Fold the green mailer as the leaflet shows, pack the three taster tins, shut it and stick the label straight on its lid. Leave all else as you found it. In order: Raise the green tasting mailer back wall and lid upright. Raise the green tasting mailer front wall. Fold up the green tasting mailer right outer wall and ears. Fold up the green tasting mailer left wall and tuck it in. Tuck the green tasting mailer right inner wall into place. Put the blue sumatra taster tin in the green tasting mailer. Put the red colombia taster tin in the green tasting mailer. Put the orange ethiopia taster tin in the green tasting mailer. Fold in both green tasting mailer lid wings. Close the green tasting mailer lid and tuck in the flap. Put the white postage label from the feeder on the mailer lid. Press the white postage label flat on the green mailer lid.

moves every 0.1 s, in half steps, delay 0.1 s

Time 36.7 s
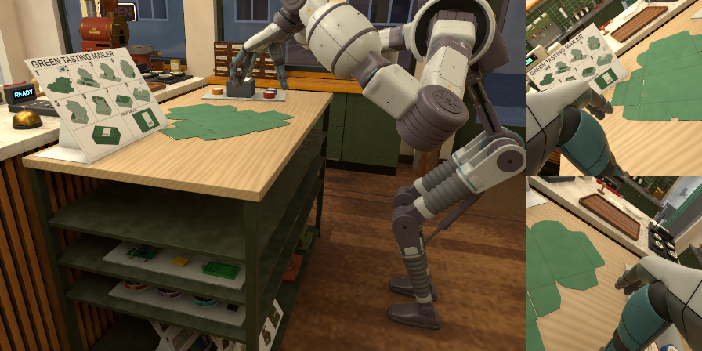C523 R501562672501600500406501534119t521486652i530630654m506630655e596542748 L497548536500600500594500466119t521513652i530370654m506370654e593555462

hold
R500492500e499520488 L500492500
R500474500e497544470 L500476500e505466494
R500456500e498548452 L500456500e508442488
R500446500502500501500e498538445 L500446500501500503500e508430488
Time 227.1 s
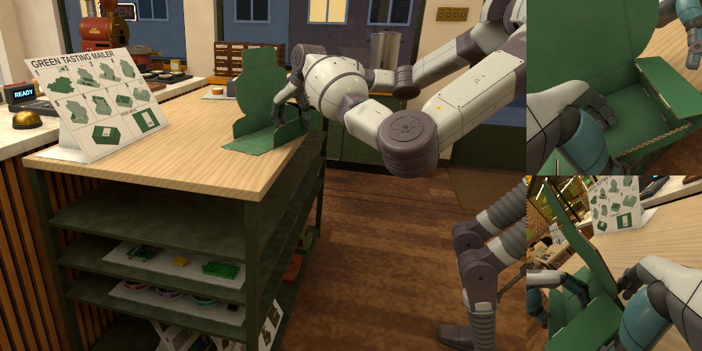C523 R526581614524551417403512479100t521498653i530619654m506618654e650568667 L526588570528596510582482445061t521484653i530402654m506402652e578566450

R503512499496504521500
R505514498495506520500
R504514496496512521500t500501500i500497500m500499500
R505516489495522522500
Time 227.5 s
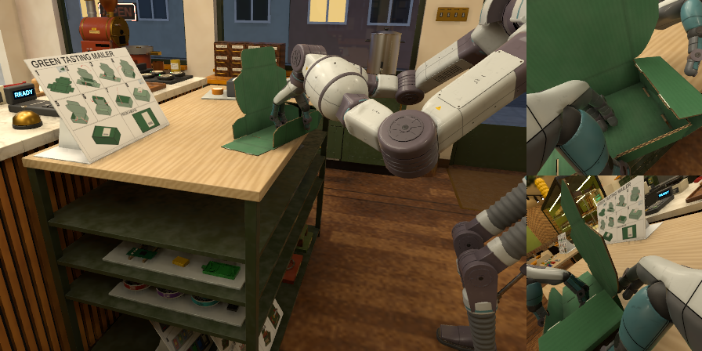C523 R526583614515552416402498481100t521498653i530620654m506618654e655573665 L526588570528596510582482445061t521484653i530402654m506402652e578566450

R505510485497528514500t500503500i500499500m500497500
R505504482498526495500t500505501i500497501m500499500e546506516
R498494481500524482500t500507501i500495501m500499500e524484528
R495492484499522479500t500506501e512480526
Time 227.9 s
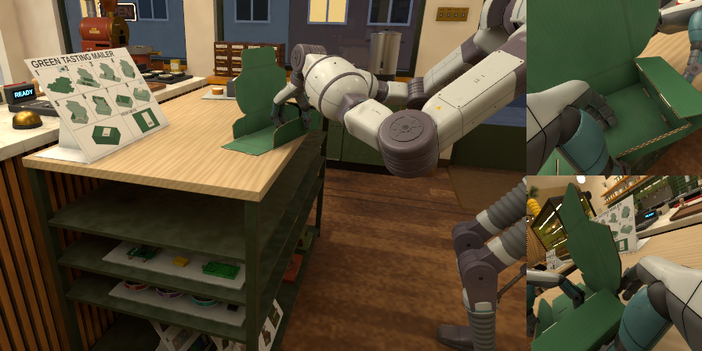C523 R527584611497551414401490497096t521501653i530618654m506616654e665579665 L526588570528596510582482445061t521484653i530402654m506402652e578566450

R496494485497520483500t500506500i500495500m500498500e512484520
R497494487498522486500t501505500e513486518
R497494487499524488500t501506500i500495500m500497500 Lt501497500
R499496488498522490500t501507500i500494500m500496500
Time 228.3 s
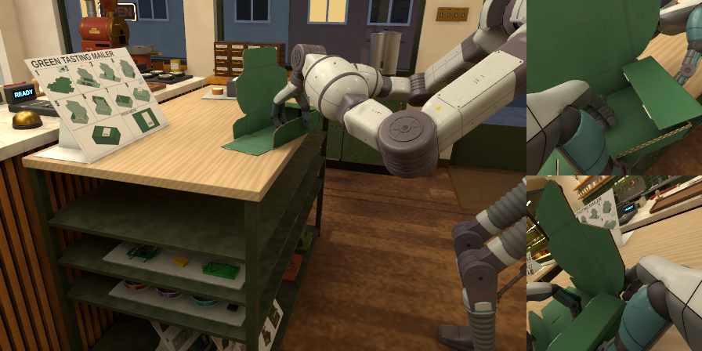C523 R526583609491551415401503512086t521507654i529613655m506615654e668575670 L526588570528596510582482445061t521484653i530402654m506402652e578566450

R498498490499518493500t501508500i500493500m500495500
R499500493499512497500t501508500i500493500m500495500
R498500495501508498500t501509500i500492500m500494500
Rm500495500
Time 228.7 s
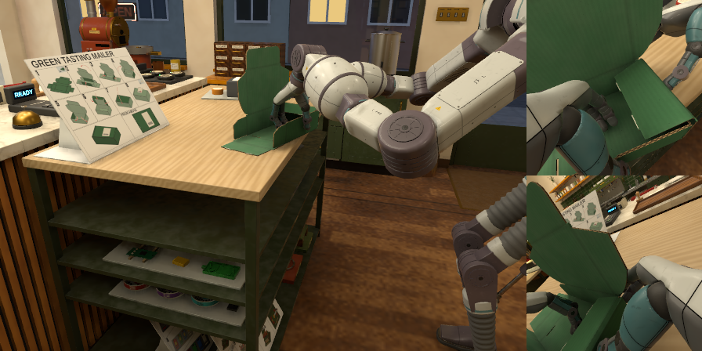C523 R526582607482552416403508525074t521514654i529607655m506610654e670575671 L526588570528596510582482445061t521484653i530402654m506402652e578566450

Rt501504500m500496500
Ri500496500m500497500
Rt501501500
Rt501500500i500497500m500498500
Rm500499500
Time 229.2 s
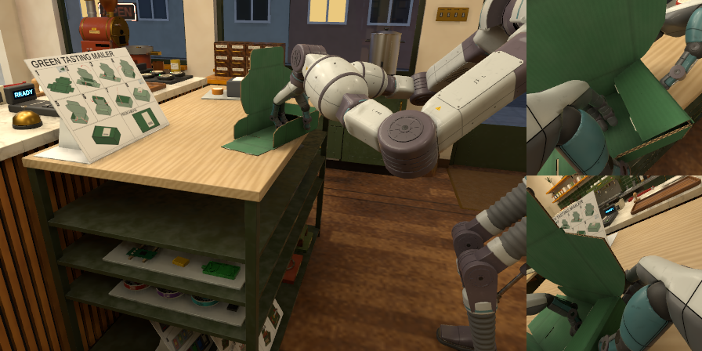C523 R525582607481552417404508526065t521517654i529603655m506603655e671575672 L526588570528596510582482445061t521484653i530402654m506402652e578566450

Rt501499500i501498500
R497502501
R497502501499500497500t501498500i500499500
R496496503494498486500
R492490503491498473500
R490488502490500466500
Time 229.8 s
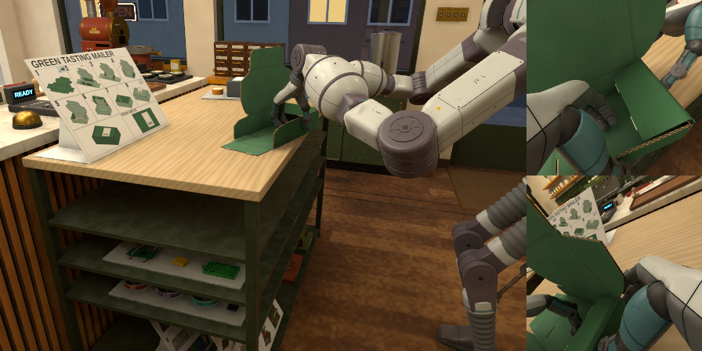C523 R525581607485551415404515525067t521515654i530604655m506603655e669574672 L526588570528596510582482445061t521484653i530402654m506402652e578566450

R491490500492504467500
R492492498497508471500
R493494496500512478500
R496496496502514487500m500499500
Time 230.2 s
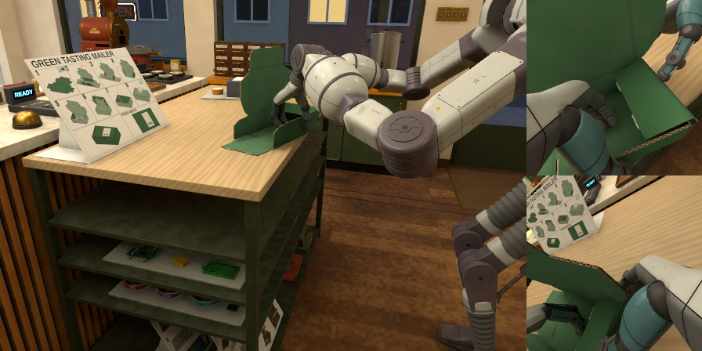C523 R524579607493549413411536528068t521515654i530603655m506604655e662570672 L526588570528596510582482445061t521484653i530402654m506402652e578566450

R498500495504512496500
R500502496507508504500t500497500i500501500m500499500
R503504495508506511500t500493500i500505500m500504500
R504506497507504513500t500489500i500507500m500507500e520502505
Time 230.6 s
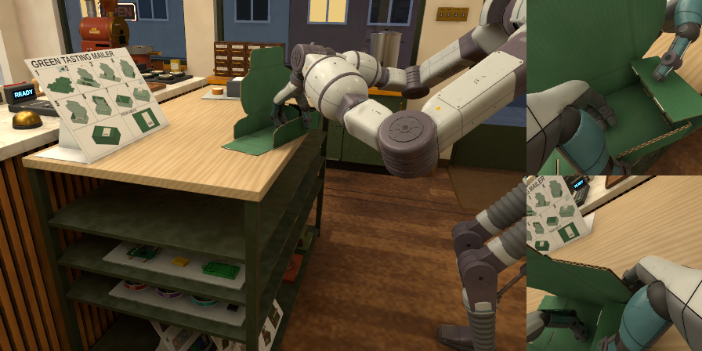C523 R524579606487552416414536535069t522514654i530603655m506604655e662568673 L526588570528596510582482445061t521484653i530402654m506402652e578566450

R504506497505502512500t500490499m500507500
Rt499493499
Rt499499500m500500499
Rt499502500m500499500
